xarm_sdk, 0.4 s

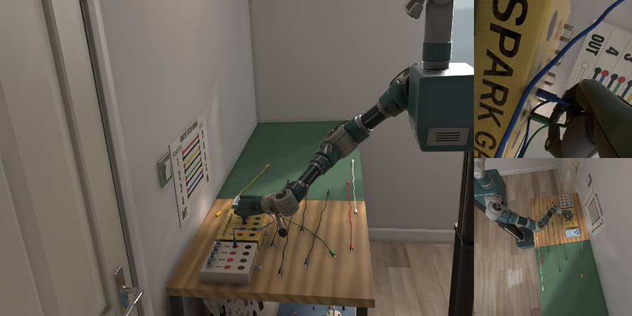R 665 -116 75, 40 -84 -37, 91 42 2, 0, tips 15 38 106, 19 53 108, 6 45 63, -10 42 56, -22 42 51. Base. Camera 318 1413 851, 21 -91 -34, -98 -20 -8
arm.set_servo_cartesian([664.7, -116.5, 75.2, 176.5, 68.5, 111.8])
arm.set_gripper_position(0)
arm.move_thumb(15.1, 38.2, 105.8)
arm.move_index(18.9, 52.6, 108.2)
arm.move_middle(6.4, 44.8, 62.6)
arm.move_ring(-9.9, 42.4, 55.7)
arm.move_little(-21.9, 42.0, 50.7)
base.move(0.0, 0.0, 0.0)

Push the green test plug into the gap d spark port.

arm.set_servo_cartesian([660.7, -118.3, 60.9, 177.9, 68.3, 113.0])
arm.move_thumb(20.1, 56.2, 94.8)
arm.move_index(22.9, 34.6, 95.2)
arm.move_middle(6.3, 44.2, 62.8)
arm.move_ring(-10.3, 43.8, 55.1)
arm.move_little(-21.6, 42.1, 50.5)
